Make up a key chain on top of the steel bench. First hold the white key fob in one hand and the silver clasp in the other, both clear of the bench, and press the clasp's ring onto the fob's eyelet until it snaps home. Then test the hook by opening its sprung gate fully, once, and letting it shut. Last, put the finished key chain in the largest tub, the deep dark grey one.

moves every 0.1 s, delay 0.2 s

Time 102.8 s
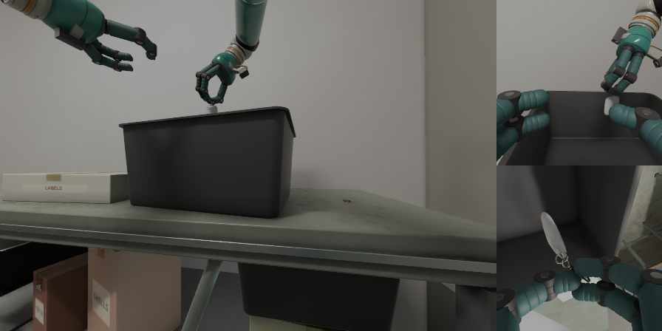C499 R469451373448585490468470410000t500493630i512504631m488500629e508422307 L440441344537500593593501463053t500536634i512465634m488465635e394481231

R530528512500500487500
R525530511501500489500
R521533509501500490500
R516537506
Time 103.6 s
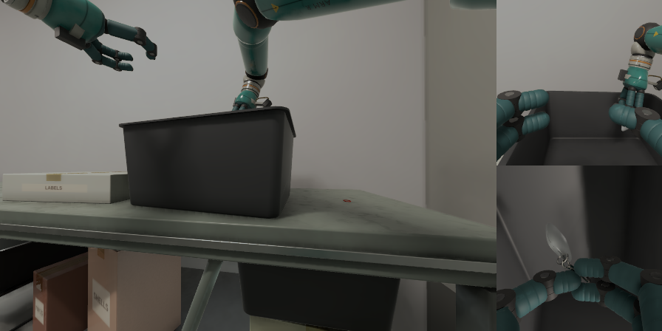C499 R492478381473596490461480410000t500493630i512504631m488500629e504432313 L440441343537500593593501463053t500536634i512465634m488465635e394481231

R500544500
R500536500
R500526500
R500514500
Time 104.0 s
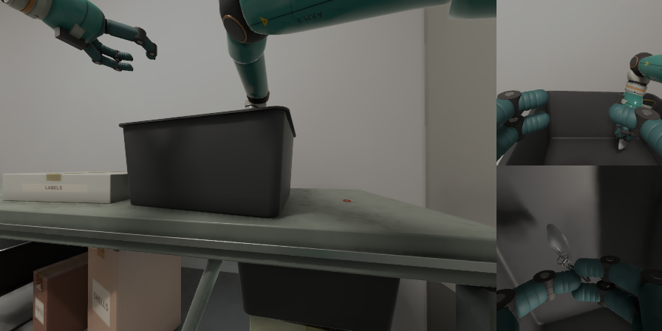C499 R492497382473596490461480410000t500493630i512504631m488500629e499439313 L440441344537500593593501463053t500536634i512465634m488465635e394481231

hold
R500499500500501500500
hold
hold
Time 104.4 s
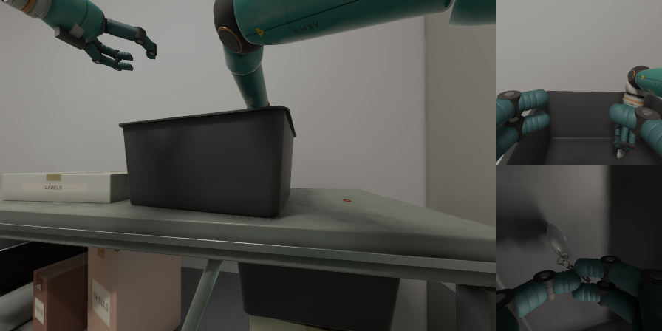C499 R492505382473596490462480410000t500493630i512504631m488500629e498442314 L440440343537500593593501463053t500536634i512465634m488465635e394481231

hold
R499502496502495500500
R498504492503489501500
R498506488504486501500
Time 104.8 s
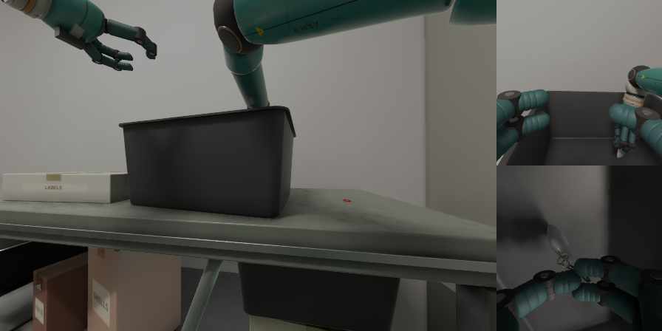C499 R492504382473596490461480410000t500493630i512504631m488500629e498442314 L440441343537500593593501463053t500536634i512465634m488465635e394481231

R498507486504484501500
R497506484504483502500
R497505484505483502500e487501486
R497506484505483502500e486503486
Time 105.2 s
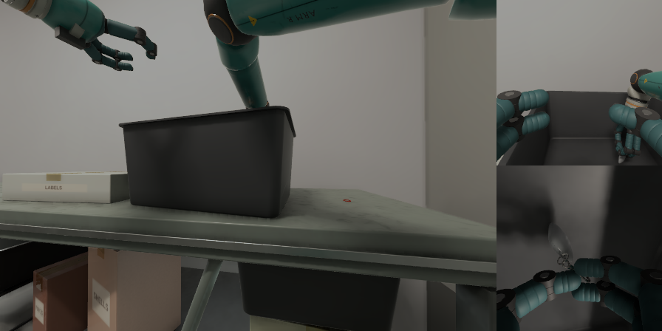C499 R492507377474596490479485403000t500493630i512504631m488500629e494441310 L440441343537500593593501463053t500536634i512465634m488465635e394481231

R497508483504482501500
R497508485505482502500
R498512486505483502500
R498511489504483502500e491506492
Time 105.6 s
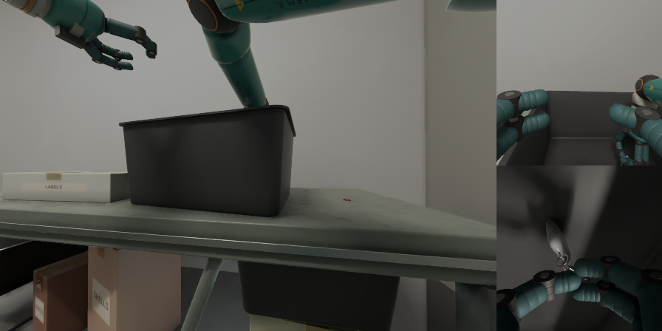C500 R488508372474596490507492401000t500493630i512504631m488500629e488439306 L438439345535500593593501465053t500536634i512465634m488465635e393479232

R498511490504483501500e490512493
R499511492504485501500e492509494
R499508495504487501500e495505495
R500507497502492501500 Le501504501
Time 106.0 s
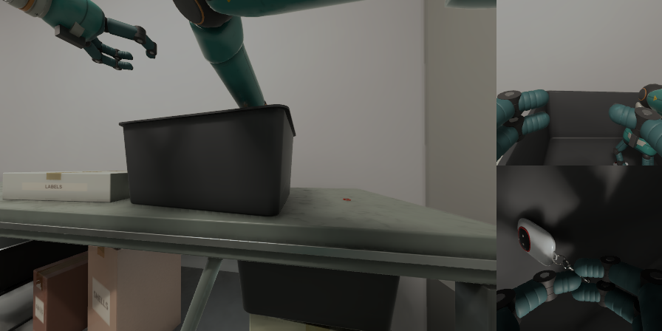C500 R487513367474596490532498405000t500493630i512504631m488500629e483441302 L438439345535500594594501465053t500536634i512465634m488465635e393479232

R500502499
hold
hold
R500500500500500500500
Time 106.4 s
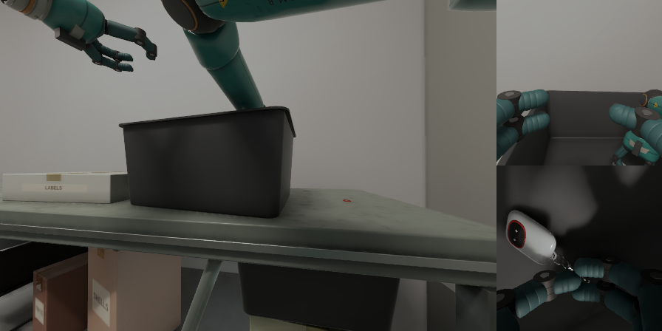C499 R489517363474596490542502409000t500493630i512504631m488500629e484445299 L440441344537500593593501463053t500536634i512465634m488465635e394482231

hold
hold
hold
hold
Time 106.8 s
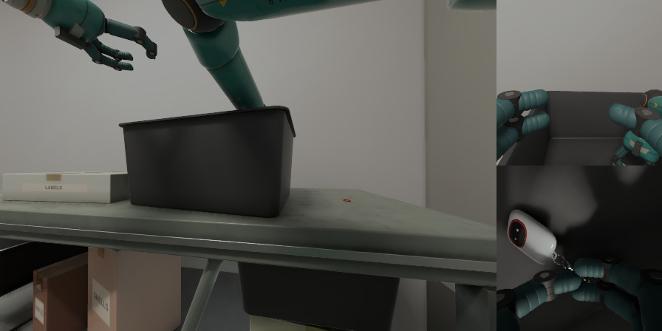C499 R489517363474596490543502410000t500493630i512504631m488500629e484445299 L440440344537500593593501463053t500536634i512465634m488465635e394481232

R499505502
R498510503
R498511502
R499508501
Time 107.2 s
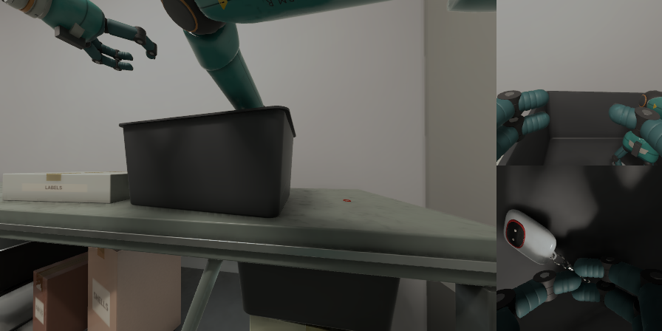C499 R489518364474596490542502409000t500493630i512504631m488500629e484445299 L440440343537500593593501463053t500536634i512465634m488465635e394481231

R499504501
hold
R500500500
hold
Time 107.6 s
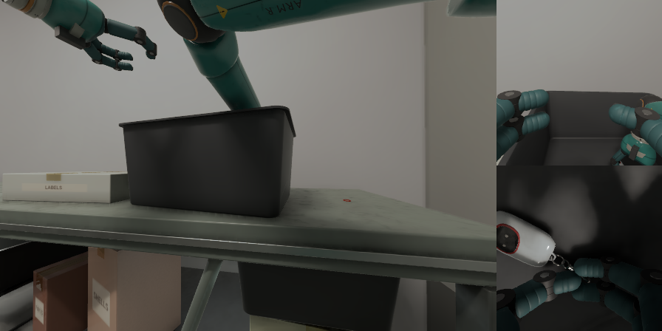C499 R488521364474596490542502409000t500493630i512504631m488500629e483447300 L440440343537500593593501463053t500536634i512465634m488465635e394481231

hold
Rt500503499i500497499m500499500
Rt500501500i500499500m500499500
Rt500499500i500501500m500501500
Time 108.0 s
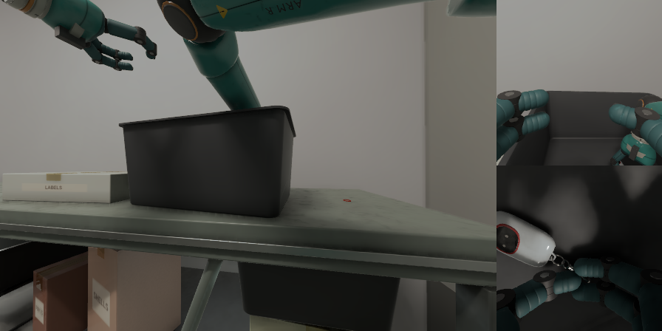C499 R488521364474596490542502409000t500493630i512504631m488500629e483447300 L440440343537500593593501463053t500536634i512465634m488465635e394481231

Rt500497499i500503499m500503499
Rt500496499i500504499m500505500
Rt500492500i500508499m500510500
Rt500485499i500516499m500518501
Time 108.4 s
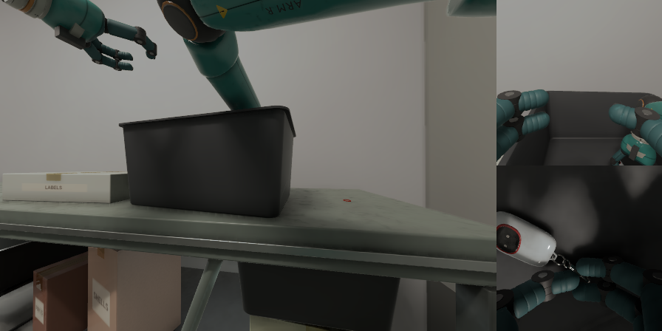C499 R488521364474596490542502409000t500491630i512506631m488502629e483447300 L440440343537500593593501463053t500536634i512465634m488465635e394481231

Rt500489499m500516501
Ri500509500m500511501
Rt500498501
Rt500500501
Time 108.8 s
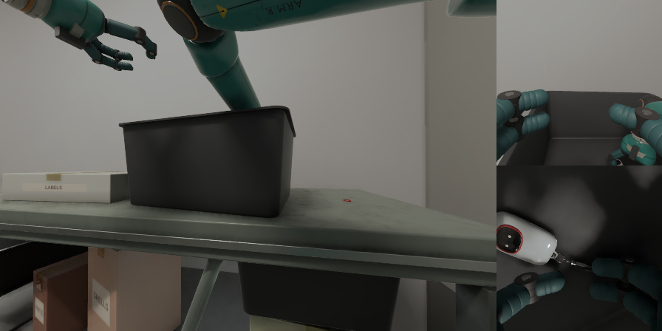C499 R488521364474596490542502409025t500477629i512521630m488518630e483447300 L440440344537500593593501463053t500536634i512465634m488465635e394481231

hold
hold
hold
Rt500500499
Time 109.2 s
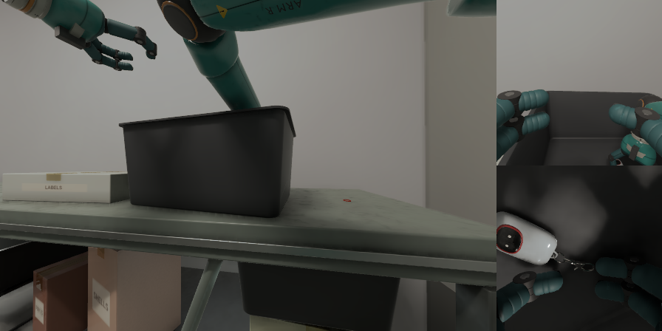C499 R488521364474596490542502409028t500477629i512522631m488521630e483447300 L440440344537500593593501463053t500536634i512465634m488465635e394481231

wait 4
R500499500
R500496500
R500493500
R500493500
hold
hold
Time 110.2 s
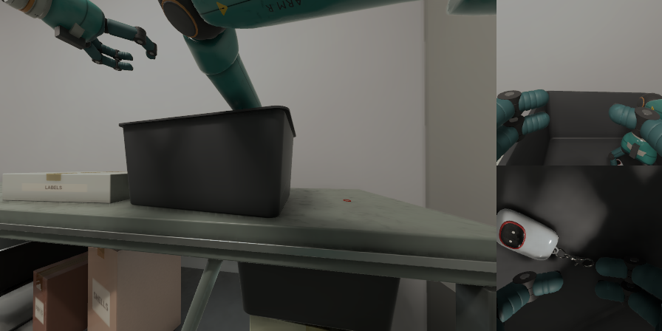C499 R488519364474596490542502409028t500477629i512522631m488521630e484447300 L440440343537500593593501463053t500536634i512465634m488465635e394481231

hold
R500488501501500501500t500499500i500501500m500502500
R500475502502500502500
R500464503503500502500
R500458503503500502500e508477495
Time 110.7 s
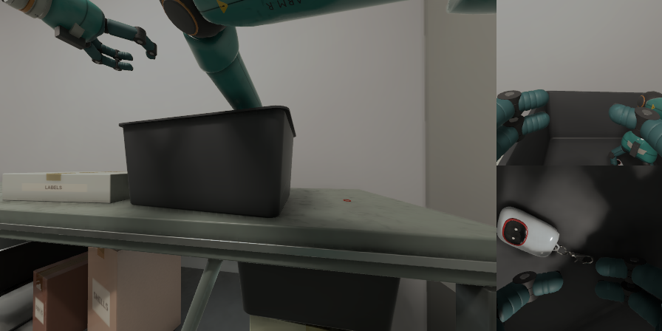C499 R488517364474596491542503409028t500477629i512522631m488522630e484445299 L440441344537500593593501463053t500536634i512465634m488465635e394481231

R500454503503500503500e510474494
R500454503503500503500
R501455503503500503500
R500454504504499503500
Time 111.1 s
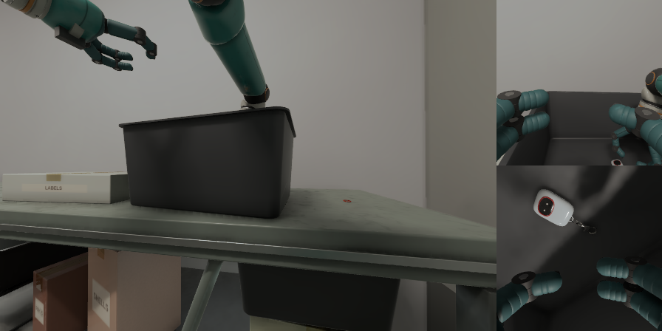C499 R488499366470595495542509410030t500476629i512523631m488523630e487436297 L440440343537499593593501463053t500536634i512465634m488465635e394481231

R501454503504500503500
R501454503503500503500
R500454504503500503500
R500457504503500503500
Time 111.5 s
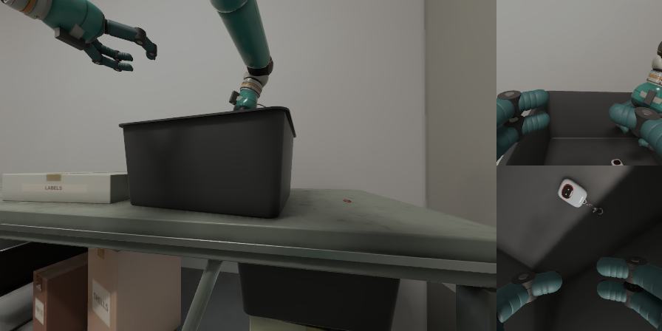C499 R488480367466594501542516410030t500476629i512523631m488523630e491427294 L440441343537500593593501463053t500536634i512465634m488465635e394481231

R500464503503500503500
R500474501
R500487501501500501500
R500496501
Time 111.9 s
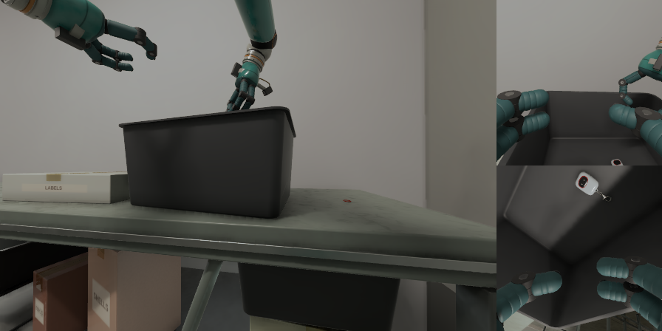C499 R488462369462592505541521411030t500476629i512523631m488523630e496421294 L440441343537500593593501463053t500536634i512465634m488465635e394481231

hold
hold
hold
hold
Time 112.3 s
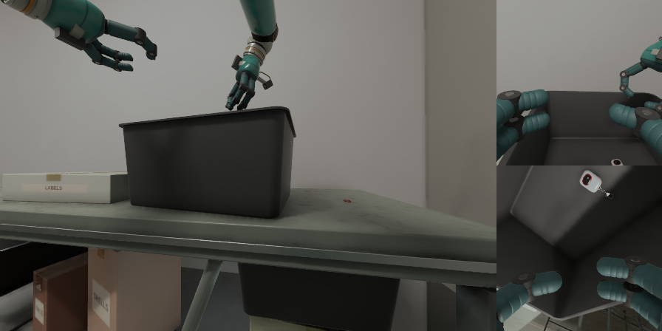C499 R488458369461592506541523411030t500476629i512523631m488523630e498420294 L440441344537500593593501463053t500536634i512465634m488465635e394481231

hold
hold
hold
hold
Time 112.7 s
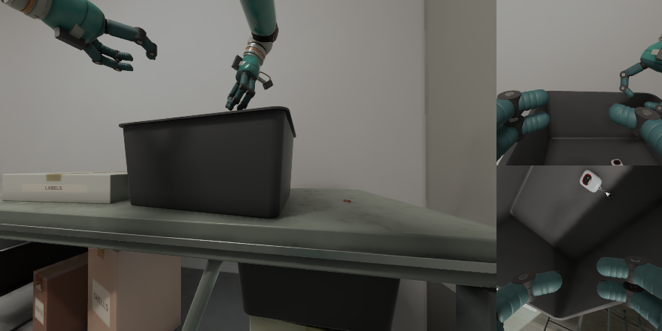C499 R488458369461592506541523411030t500476629i512523631m488523630e498420294 L440441343537500593593501463053t500536634i512465634m488465635e394481231

hold
hold
hold
hold
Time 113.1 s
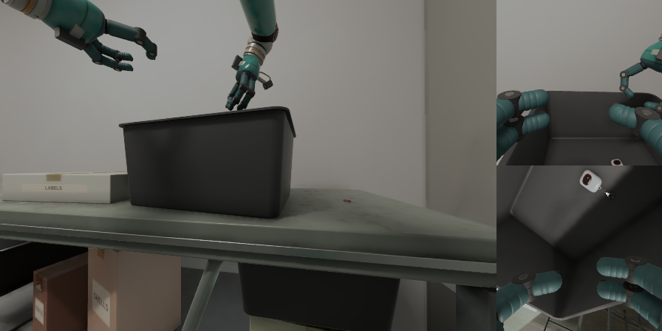C499 R488458369461592506541523411030t500476629i512523631m488523630e498420294 L440441343537500593593501463053t500536634i512465634m488465635e394481231

done
